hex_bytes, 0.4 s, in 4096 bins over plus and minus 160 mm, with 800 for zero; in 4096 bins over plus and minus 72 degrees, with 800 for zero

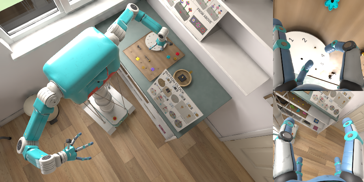R -281 1113 41, 62 66 42, 41 18 -89, 126, tips 0 -73 123, 72 0 123, 0 72 123, -72 0 123. L 224 1454 902, 1 100 7, 32 6 -94, 39, tips 0 27 111, 92 0 112, 0 -26 111, -97 0 108. Base. Camera 2346, 1 95 32, 100 -1 0

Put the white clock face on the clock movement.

8008008008008008000008008008008008008008008008008008008007FB7E58348157E07F3AED8008008007E8800814800800800800800800800800800
